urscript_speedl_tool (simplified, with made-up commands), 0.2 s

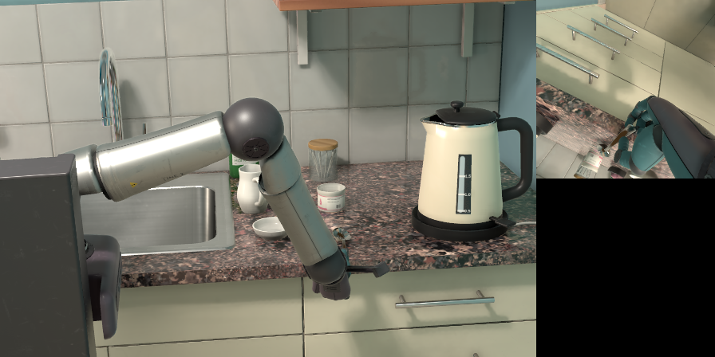R 136 738 1639, 19 -7 98, 0 100 7, 7, tips 18 30 106, 18 61 108, 6 43 74, -10 40 66, -21 40 60. Camera 920, -1 31 95, 100 3 0

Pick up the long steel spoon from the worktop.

speedl(in_tool([0.000, 0.000, 0.000, 0.00, 0.00, 0.00]), a=5)
rq_move(248)
set_thumb([-0.002, 0.017, 0.001])
set_index([0.001, -0.015, 0.001])
set_middle([0.000, 0.000, 0.000])
set_ring([0.000, 0.000, 0.000])
set_little([0.000, 0.000, 0.000])
